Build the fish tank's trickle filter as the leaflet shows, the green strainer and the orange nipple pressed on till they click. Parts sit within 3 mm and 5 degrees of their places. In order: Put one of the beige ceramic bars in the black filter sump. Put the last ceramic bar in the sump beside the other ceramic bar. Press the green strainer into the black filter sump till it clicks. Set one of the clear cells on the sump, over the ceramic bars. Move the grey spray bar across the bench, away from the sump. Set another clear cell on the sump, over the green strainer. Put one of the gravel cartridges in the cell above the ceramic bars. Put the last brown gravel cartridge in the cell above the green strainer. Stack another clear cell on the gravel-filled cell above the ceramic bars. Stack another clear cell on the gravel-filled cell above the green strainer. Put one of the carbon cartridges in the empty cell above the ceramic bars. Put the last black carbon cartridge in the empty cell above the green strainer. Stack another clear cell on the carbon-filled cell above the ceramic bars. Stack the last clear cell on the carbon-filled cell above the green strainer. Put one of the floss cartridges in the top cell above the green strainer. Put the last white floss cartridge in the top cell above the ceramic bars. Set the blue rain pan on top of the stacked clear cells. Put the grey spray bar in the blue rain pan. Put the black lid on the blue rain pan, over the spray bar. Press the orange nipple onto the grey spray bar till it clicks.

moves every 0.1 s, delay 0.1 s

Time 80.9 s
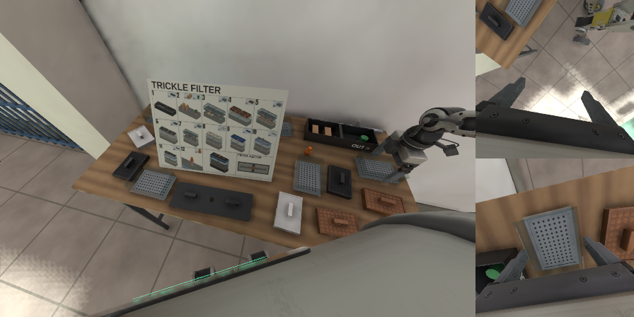C554 R629620327500600500478500402107e626525267 L392558261500600500525500403110e379511191 E485554

hold
hold
R500499500500500500460
R500499500500500500460
R500500500500500500460
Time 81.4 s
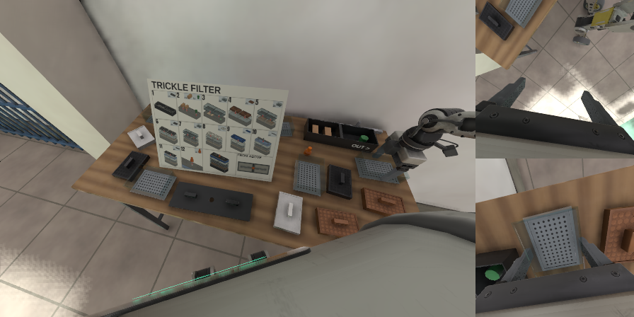C554 R629620327500600500478500402089e626525267 L392558261500600500525500403110e379511191 E485554

R500500500500500500490
R500500500500500500490
R500500500500500500490
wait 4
R500496500
R499490501
R497481504
R494472507
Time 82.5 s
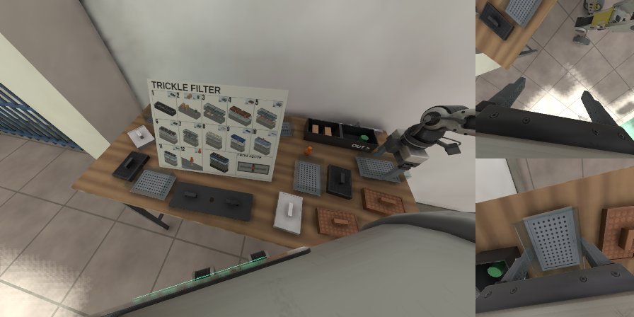C554 R629617328500600500478500402089e626524267 L392558261500600500525500403110e379511191 E485554

R488468514500501500500
R482469521
R477476528500501500500
R474484531500502500500
R473491533500502500500
